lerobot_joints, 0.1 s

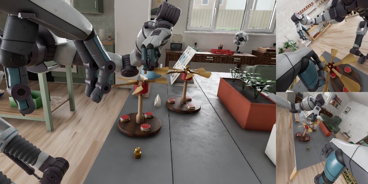R joints 141 90 -72 130 113 -77 -1, 499 -341 303, 0 0 -100, 71 71 0, 80, tips 21 8 153, 34 108 155, 9 108 155. L joints 102 40 -37 110 111 -99 -41, 615 111 247, 4 -8 -100, 35 93 -6, 0, tips 25 -45 132, 28 -70 135, 9 -56 79. Torso joints 286. Base. Camera 645 -587 406, -11 93 -34, 99 13 3
{"right_j1.pos": 140.5, "right_j2.pos": 90.5, "right_j3.pos": -72.2, "right_j4.pos": 129.8, "right_j5.pos": 112.7, "right_j6.pos": -77.5, "right_j7.pos": -0.9, "right_grip.pos": 67, "right_thumb_x.pos": 21.4, "right_thumb_y.pos": 7.7, "right_thumb_z.pos": 153.2, "right_index_x.pos": 34.0, "right_index_y.pos": 108.3, "right_index_z.pos": 154.8, "right_middle_x.pos": 8.7, "right_middle_y.pos": 107.8, "right_middle_z.pos": 154.6, "left_j1.pos": 101.5, "left_j2.pos": 39.7, "left_j3.pos": -36.8, "left_j4.pos": 110.0, "left_j5.pos": 111.1, "left_j6.pos": -98.9, "left_j7.pos": -40.6, "left_grip.pos": 0, "left_thumb_x.pos": 24.7, "left_thumb_y.pos": -45.2, "left_thumb_z.pos": 132.4, "left_index_x.pos": 27.9, "left_index_y.pos": -70.3, "left_index_z.pos": 135.2, "left_middle_x.pos": 8.8, "left_middle_y.pos": -55.6, "left_middle_z.pos": 79.1, "t1.pos": 285.7, "forward.pos": 0.0, "left.pos": 0.0, "turn_left.pos": 0.0}

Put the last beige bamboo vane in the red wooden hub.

{"right_j1.pos": 140.6, "right_j2.pos": 90.4, "right_j3.pos": -72.2, "right_j4.pos": 129.8, "right_j5.pos": 112.8, "right_j6.pos": -77.4, "right_j7.pos": -0.8, "right_grip.pos": 68, "right_thumb_x.pos": 21.4, "right_thumb_y.pos": 7.5, "right_thumb_z.pos": 153.2, "right_index_x.pos": 34.0, "right_index_y.pos": 108.5, "right_index_z.pos": 154.8, "right_middle_x.pos": 8.7, "right_middle_y.pos": 108.0, "right_middle_z.pos": 154.6, "left_j1.pos": 100.6, "left_j2.pos": 37.0, "left_j3.pos": -39.1, "left_j4.pos": 109.9, "left_j5.pos": 108.7, "left_j6.pos": -97.0, "left_j7.pos": -41.6, "left_grip.pos": 0, "left_thumb_x.pos": 25.5, "left_thumb_y.pos": -53.6, "left_thumb_z.pos": 128.9, "left_index_x.pos": 29.2, "left_index_y.pos": -61.4, "left_index_z.pos": 130.6, "left_middle_x.pos": 8.9, "left_middle_y.pos": -54.9, "left_middle_z.pos": 79.6, "t1.pos": 285.4, "forward.pos": 0.0, "left.pos": 0.0, "turn_left.pos": 0.0}
